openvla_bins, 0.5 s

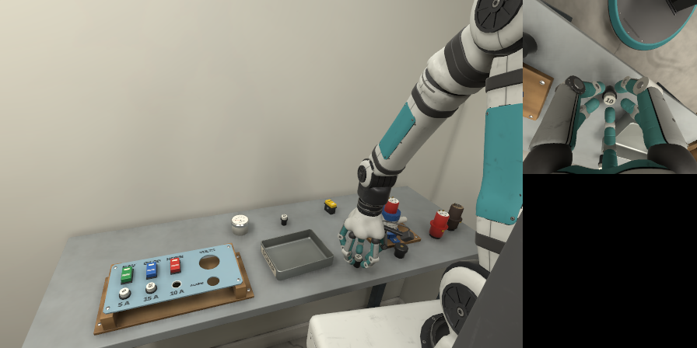R 264 222 791, -2 89 45, -100 -4 3, 36, tips 0 -26 146, 25 -8 147, 16 21 146, -15 21 147, -25 -8 146. Base. Camera 590, 2 -89 -46

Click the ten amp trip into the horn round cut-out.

128 128 128 128 128 128 16 128 140 128 117 132 128 121 120 128 135 119 128 139 131 128 128 128 128
